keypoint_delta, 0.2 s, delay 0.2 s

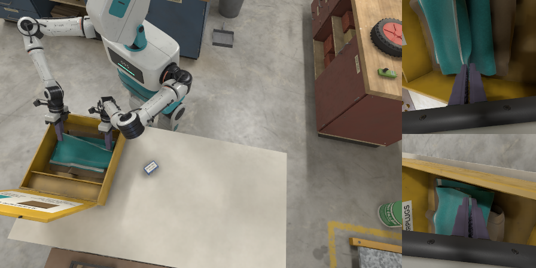R -606 1258 518, -8 85 -52, 13 53 84, 3. L -355 1256 479, -8 85 -52, 13 53 84, 4. Base. Camera 1330, 10 90 41, 99 -11 0

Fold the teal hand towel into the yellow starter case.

R501494502495481471504517529 L501494502504519532494479468 B500500500
